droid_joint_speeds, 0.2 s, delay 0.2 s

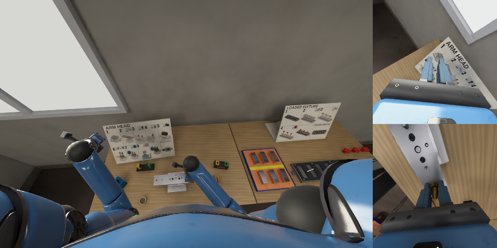R joints -39 -11 117 0 -105 140, 298 -40 101, 0 0 -100, 98 -20 -1, 21. L joints 30 -1 138 0 -93 -160, 452 433 327, 61 36 -71, 68 -69 24, 15. Torso joints 836. Base. Camera 104 -6 893, 60 -4 -80, -7 -100 0

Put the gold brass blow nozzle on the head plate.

[0.00, 0.00, 0.00, 0.00, 0.00, 0.22, 0.65, 0.00, 0.00, 0.00, 0.00, 0.00, 0.00, 0.84, 0.000, 0.000, 0.000, 0.00]
